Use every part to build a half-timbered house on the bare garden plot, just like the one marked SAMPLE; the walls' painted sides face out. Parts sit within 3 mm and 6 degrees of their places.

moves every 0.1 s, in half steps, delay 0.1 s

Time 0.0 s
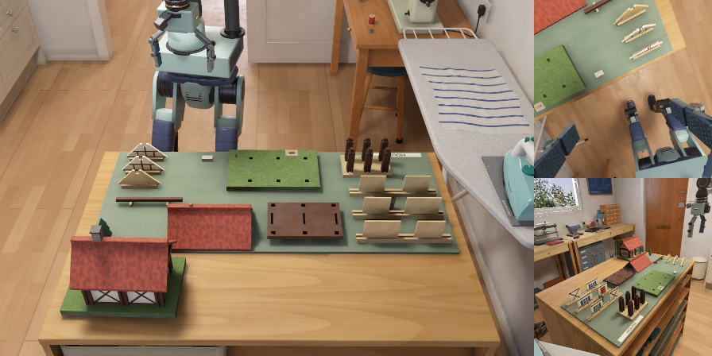C541 R443698595500600499402501519138e434608681

hold
R500494500
R500480500e500482500
R500464500e500464500
R500454500e500456500
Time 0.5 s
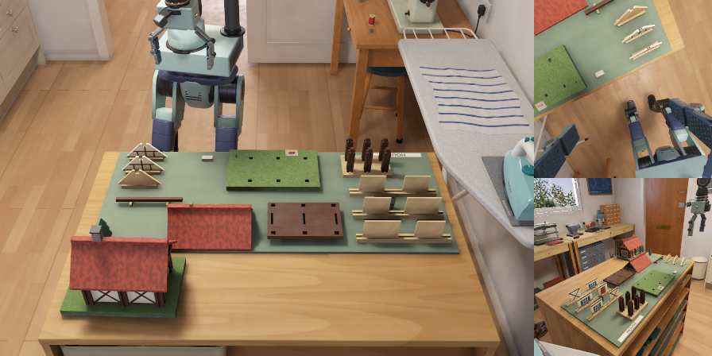C541 R443694595500600499402501519138e434604681

R500454500e500458500
R500460500e500460500
R500474500e500464498
hold
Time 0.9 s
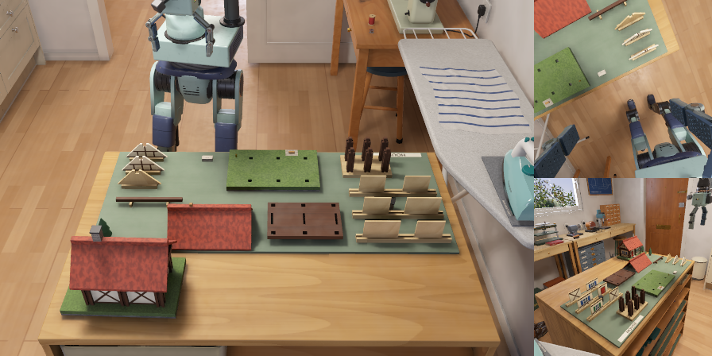C541 R443685595500600499402501519138e434595681

hold
hold
hold
hold
B501501500
